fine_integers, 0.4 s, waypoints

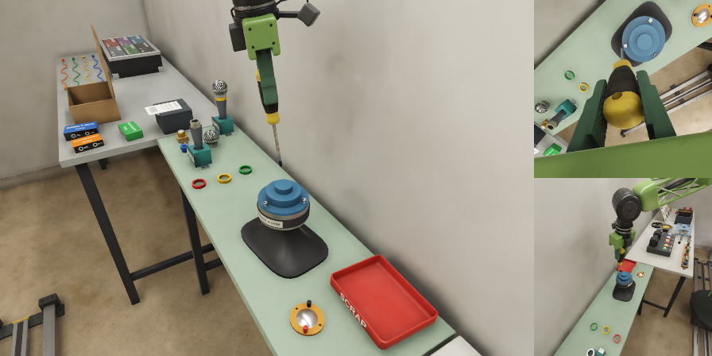R 1023 -66 312, 10 -10 -99, -87 -49 -3, 32. Base. Camera 504 -286 530, 75 33 -57, 39 -92 -2
102254,-6644,31217,26661,-15699,2096,3211,0,0,0

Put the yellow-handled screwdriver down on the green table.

102493,-490,27137,25077,-13148,8118,0,7,-2,2
